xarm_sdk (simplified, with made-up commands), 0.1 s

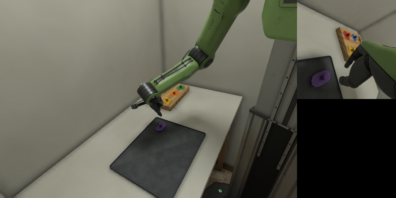R 207 -431 115, -34 11 -93, -44 -90 5, 15, tips 15 26 124, 16 68 125, 6 44 74, -10 40 66. Base. Camera 584 177 632, -40 -76 -52, -85 51 -9
arm.set_servo_cartesian([207.0, -430.5, 114.7, 176.8, 20.6, -27.1])
arm.set_gripper_position(129)
arm.move_thumb(15.2, 26.1, 124.2)
arm.move_index(15.6, 67.5, 125.2)
arm.move_middle(6.4, 43.8, 74.0)
arm.move_ring(-10.4, 40.3, 66.2)
base.move(0.0, 0.0, 0.0)

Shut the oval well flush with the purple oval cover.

arm.set_servo_cartesian([206.8, -430.7, 105.4, 176.8, 20.7, -27.0])
arm.set_gripper_position(130)
arm.move_thumb(15.4, 26.7, 124.2)
arm.move_middle(6.3, 43.6, 73.4)
arm.move_ring(-10.0, 40.6, 65.5)
